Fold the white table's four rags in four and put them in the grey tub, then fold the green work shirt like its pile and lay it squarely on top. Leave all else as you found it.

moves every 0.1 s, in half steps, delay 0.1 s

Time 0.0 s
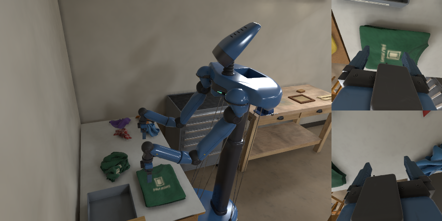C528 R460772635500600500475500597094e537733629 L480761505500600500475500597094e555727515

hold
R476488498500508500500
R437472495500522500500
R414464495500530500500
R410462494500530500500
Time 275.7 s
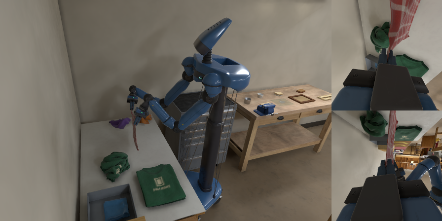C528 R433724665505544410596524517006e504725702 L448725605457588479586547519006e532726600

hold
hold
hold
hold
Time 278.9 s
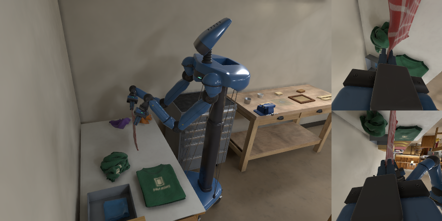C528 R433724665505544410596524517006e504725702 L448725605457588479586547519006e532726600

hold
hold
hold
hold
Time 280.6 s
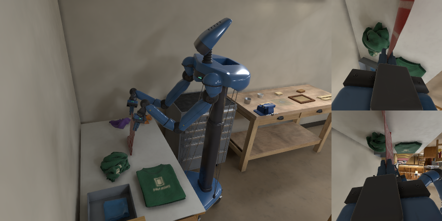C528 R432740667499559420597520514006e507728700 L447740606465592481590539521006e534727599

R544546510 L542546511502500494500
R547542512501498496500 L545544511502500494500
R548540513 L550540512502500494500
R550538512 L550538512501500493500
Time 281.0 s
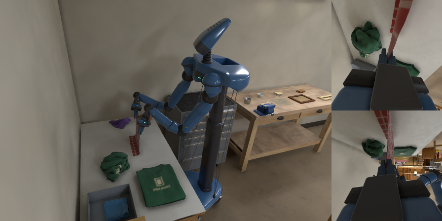C528 R441750669502560420597518516006e516733699 L456751608469593482591535522006e543733598

R550536512502498501500 L550536512501500493500
R548534513500498503500 L550534512502500494500
R548532513499498507500 L551532513502500494500
R550530512500498513500 L554532513501500493500
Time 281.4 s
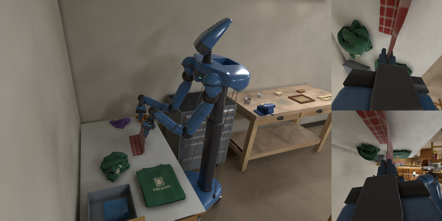C528 R452758672502560420597519516006e527737698 L467759611473595483593530522006e552736597

R552528512500498513500 L554530513501500493500
R554528513500498510500 L557528513502500494500
R554526516501498511500 L558524514502500494500
R554524516500498513500 L558524514502498491500
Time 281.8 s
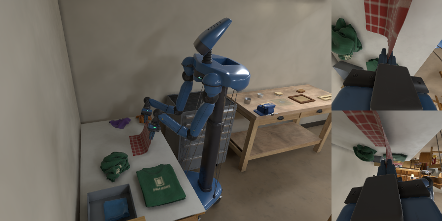C528 R463765675497560420595527518006e540741696 L479766614477596484594526522006e561739595

R554520513500498513500 L557520515
R556516514501498511500 L557518515502500494500
R557514515501498514500 L558514514
R556512514500500516500 L560512515
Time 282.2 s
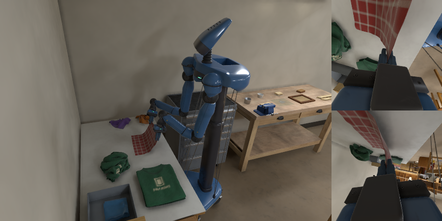C528 R476769678492560420591536519006e552742692 L492771617482597485595521523006e570741592

R556510514501500514500 L561510513
R554508513501500514500 L557508513
R532504508501500508500 L535504508
R510500503
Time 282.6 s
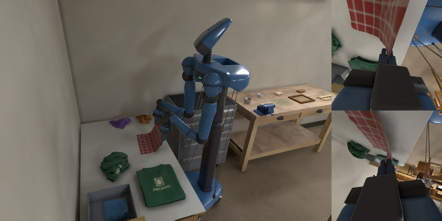C528 R488772682485559421586547519006e564742685 L505773620482597486595521523006e579742588

hold
R497502500
hold
hold
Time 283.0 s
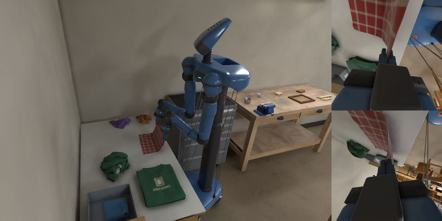C528 R489772682485559421586547519006e565742684 L506773621482597486595521523006e580742588

hold
hold
hold
R484500497502502491500 L483500496501500496500
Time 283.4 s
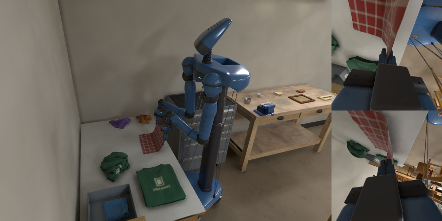C528 R489772682485559421586548519006e565742684 L507773621482597486595521523006e580742588

R469502493504502483500 L465502492502500491500
R461504491505502478500 L456504490500500490500
R458504492505502478500 L456504490500500490500
R461504491504502480500 L458504492503498490500
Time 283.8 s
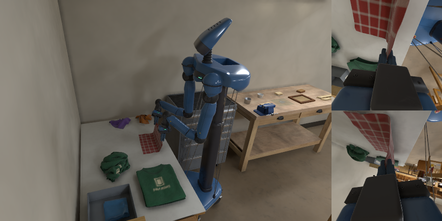C528 R484773681491562422591537519006e559742688 L500773619487598486596516523006e574742591

R462506490504502483500 L459504490503498490500
R461510491505500481500 L459508490502500488500
R459516490508498481500 L459516490503500487500
R456524490508496481500 L456524490504500485500
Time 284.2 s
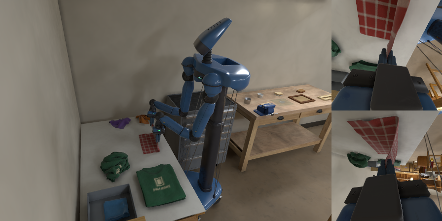C528 R475774678500566424596522520006e549742693 L491775617496599488597507524006e564740594

R456530490508496481500 L456528490504500485500
R458532492508496481500 L456530490504498485500
R461532491508496483500 L461532491504498485500
R465532492509496486500 L464534491505500484500
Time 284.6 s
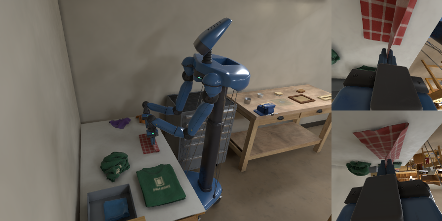C528 R465781676513569429597506524006e535740696 L481781615508599491597494525006e552736596

R467532494512496489500 L468534492505500484500
R468534495513496490500 L471536492503498484500
R468536495512496492500 L469540493503498484500
R471538495512496492500 L471542495505500484500
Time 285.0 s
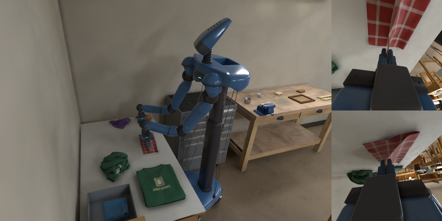C528 R458788674523572435596494527006e522736697 L474789613521598494595481525006e539731597

R474536494512496492500 L477540494505500484500
R484520497508496496500 L488524496
hold
R502498501
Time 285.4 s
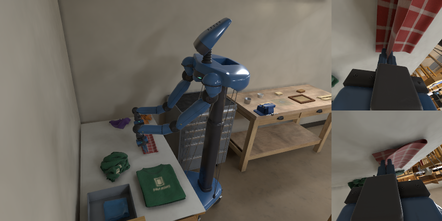C528 R452796673529575441595486530006e512731697 L469797612532595497592470525006e526722598

R504498501 L503498500
hold
R500500500500500500529 L500500500500500500529
hold
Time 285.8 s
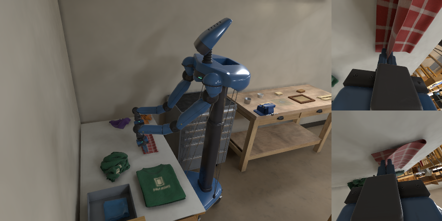C528 R453795673529576441595487530006e512731697 L469797612531595497592471525006e527722598

L500500500
hold
hold
hold
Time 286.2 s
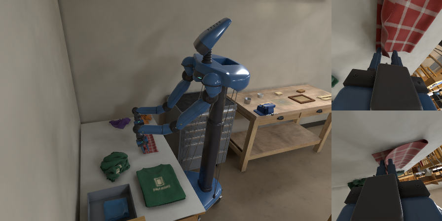C528 R452796673529576441595487530018e512731697 L469797612531595497592471525035e527723598

hold
hold
hold
hold
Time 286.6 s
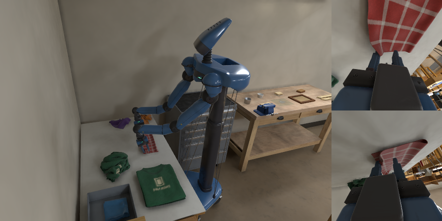C528 R453795673529576441595487530035e512731697 L469797612531595497592471525035e527722598

R477474510 L477474494
R455450518500498503500 L458450489499496502500
R466454516506490512500 L468450492499486507500
R491468508511482519500 L492464494499478514500
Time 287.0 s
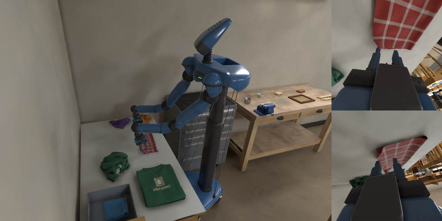C528 R448790675528576442595488530035e508729698 L464792611530595497592471526035e523719597

R503472505512480523500 L509468492498474519500
R509474505511478524500 L518468491498474519500
R507478503511478524500 L520472491496474517500
R506482505511478524500 L519478489496474517500
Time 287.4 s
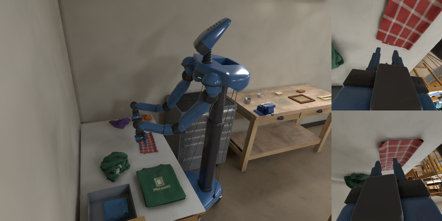C528 R447784677523585452590500543035e513732696 L464784609518598501589483543035e532727595

R505488507511478524500 L516482493497474516500
R505490507511478524500 L516486493497472516500
R506494505511476522500 L515490494497472513500
R509496505510474516500 L515492497498470509500
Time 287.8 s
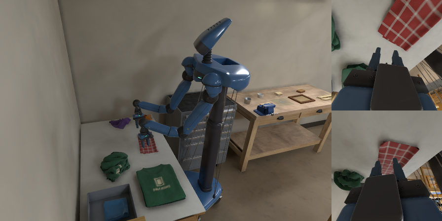C528 R448780678513592463580512558035e520735693 L468780607505600501579496561035e543733593

R511496506508470512500 L514494499499468504500
R512498504508468509500 L514496499500468503500
R512500502508468509500 L513496500500468500500
R512498502508466509500 L516496500500466500500
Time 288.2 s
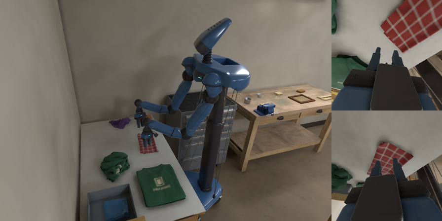C528 R450780680510595472564515576035e523736692 L471778607500600500563500578035e548735592

R514498501508466506500 L516496500500466500500
R517498501508468506500 L516496500500468500500
R518498499507468508500 L514496501500468500500
R517498498508466509500 L514498501500466500500
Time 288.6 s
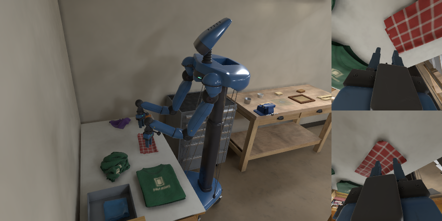C528 R453779680510598480541514590035e526737691 L474778607500600500541500591035e551737592

R517500498509466508500 L513498500500466500500
R517500498508468506500 L513496500500468500500
R518500497507468508500 L513498500501468498500
R519500495508468509500 L513498500501466498500
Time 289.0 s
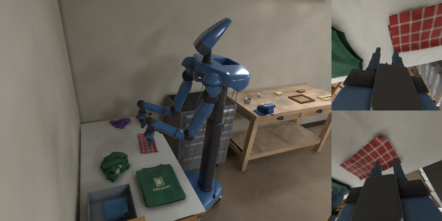C528 R457779679508599489516510598035e530739689 L477777607500600500516500599035e554738592

R521498496509468508500 L514498501500466500500
R522498495508466506500 L513498503500468500500
R522500495507466508500 L513498503500468500500
R519500495507470508500 L512500502500468500500
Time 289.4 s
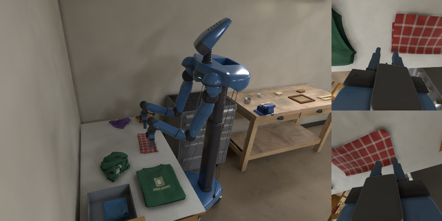C528 R461779678504600496490504599035e536740688 L480777607500600501490499600035e556738591

R513500497505482504500 L507500501500480500500
hold
hold
hold
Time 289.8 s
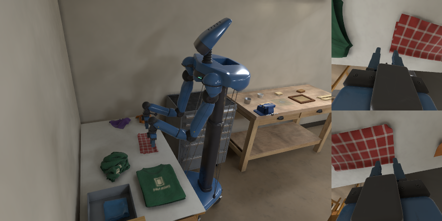C528 R464779678500600500476500597035e540741688 L482777607500600500475499597035e558739591

R506500467500500500520 L509498479
R513500433 L518496458
R516500420 L522496448
R516500420 L522496451
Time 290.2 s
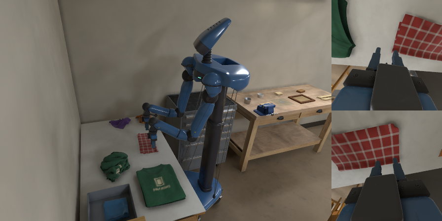C528 R465779671501600500475500597035e541741687 L484776603500600500475499597035e560739590

R515502424 L521496455498500499500
R514504429 L520496457
R513504430 L517496460499500504500
R514504429499500502500 L516496461499502507500
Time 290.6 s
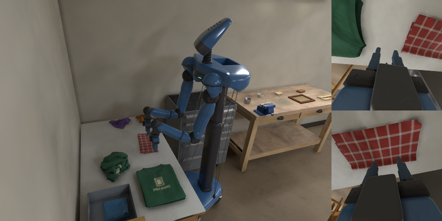C528 R469780654500600501476499597055e540741684 L488775592500600500475500597035e564741587

R514506429 L516496464
R514506429 L518496465499500502500
R513508430 L516494467
R514514429 L517494470
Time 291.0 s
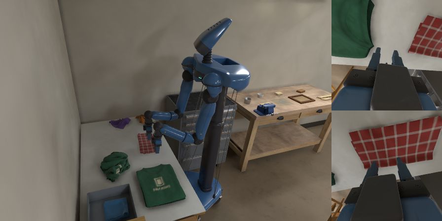C528 R472781638500600501476499597055e538740679 L492775584496600500476499597035e570741586

R512522425 L519494474
R512532425 L517494475
R511540442 L515496476499500504500
R507548462 L512498476497500507500
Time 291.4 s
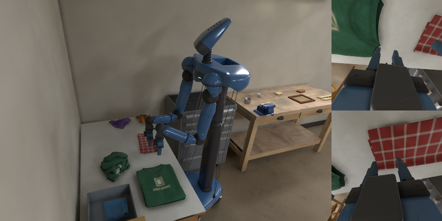C528 R474786622500600501476499597055e535738673 L496773578496600500476499597035e573742585

R504560480 L508498481498500506500
R501566496 L505498484
R500544503 L503500490
hold
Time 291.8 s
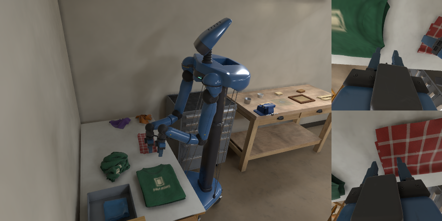C528 R476799616500600501476499597055e534738670 L498773574492600499476499597035e576742585

hold
hold
R501500498500500500497
hold
hold
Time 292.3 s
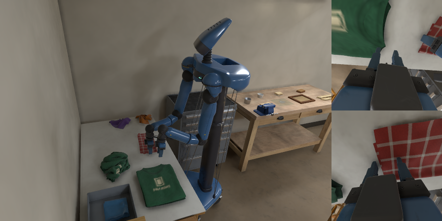C528 R476801616500600500476500597055e534738671 L498773573492600499476499597035e576742585

R502500501500500500497
hold
R500500500500500500497
hold
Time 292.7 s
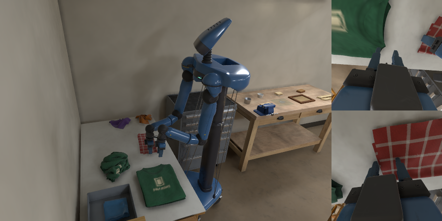C528 R476801616500600500476500597049e534738671 L498773573492600499476499597035e576742585

R500500500500500500497
R500502500
R500504500500500500497
R500504500
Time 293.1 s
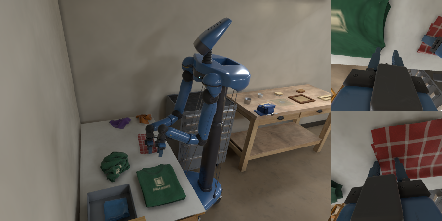C528 R476801616500600500476500597043e534738671 L498773573492600499476499597035e576742585

R502506501498500499497
hold
R502506501500500500497
hold
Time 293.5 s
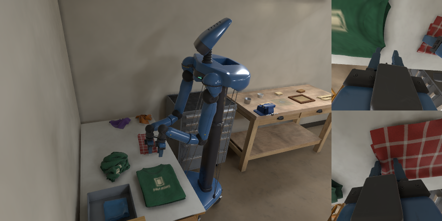C528 R476801616500600500476500597038e534738671 L498773573492600499476499597035e576742585

R500506500500500500497
hold
R502506501498500499497
hold
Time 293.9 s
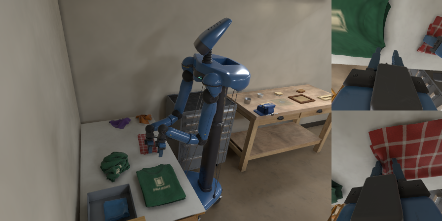C528 R475801616499600500476499597032e534738671 L498773573492600499476499597035e576742585

R500506500500500500497
hold
R503506500498500499497
hold
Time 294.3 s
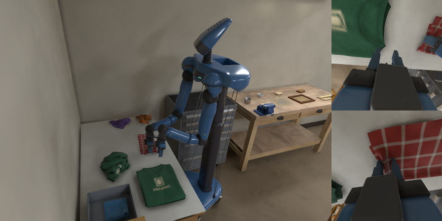C528 R475801616499600500476500597027e534738671 L498773573492600499476499597035e576742585

R502506501500500500497
hold
R501506498498500499497
hold
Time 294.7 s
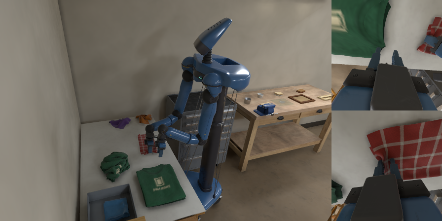C528 R475801616499600500476500597022e534738671 L498773573492600499476499597035e576742585

R502506501500500500497
hold
R502506501500500500497
hold
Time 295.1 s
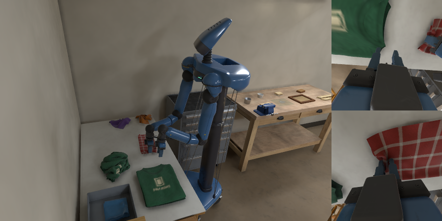C528 R475801616499600500476500597017e534738671 L498773573492600499476499597035e576742585

R502506501500500497497
hold
R502506501500500500497
hold
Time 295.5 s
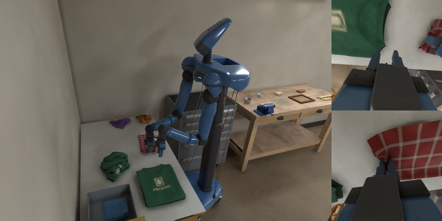C528 R475801616500600500476500597013e534738671 L498773573492600499476499597035e576742585

R502506501500500500497
hold
hold
hold
R501506506
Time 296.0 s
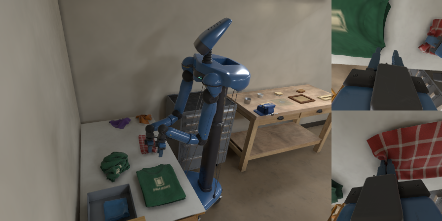C528 R475801616499600500476500597007e534738671 L498773573492600499476499597035e576742585

R500506510
R498506512
R498506512
R498506512
